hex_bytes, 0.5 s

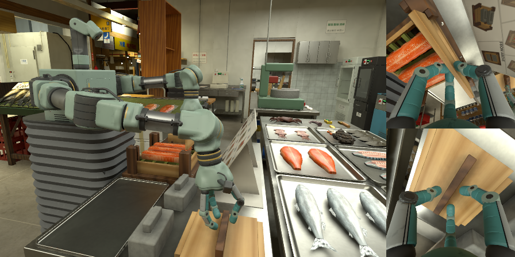R 77 362 522, 20 97 -10, -95 22 23, 40, tips 0 -28 147, 24 14 147, -24 14 147. L -2 255 946, 2 100 -8, 97 -4 -24, 4, tips 0 14 146, 5 -6 143, -6 -6 143. Base. Camera 427, 0 24 97, 100 -1 0

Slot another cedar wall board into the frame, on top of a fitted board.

7FE8007FF800800800B718008008008008008008008008007DA7F695F8058B0801F69800800800800800800800800800800800800
